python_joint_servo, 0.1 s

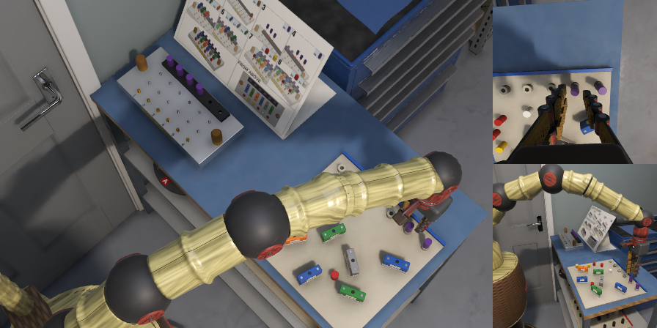R joints 13 45 16 57 0 61 -19, 777 -173 85, 0 0 -100, 10 -100 0, 29. Torso joints 250. Camera 185 -400 1658, 22 33 -92, 80 -60 -3
arm.servo_j([0.230, 0.789, 0.287, 0.990, 0.003, 1.067, -0.329])
arm.gripper.move(0.029)
torso.move(0.250)

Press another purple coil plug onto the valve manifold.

arm.servo_j([0.230, 0.802, 0.294, 0.988, 0.004, 1.050, -0.328])
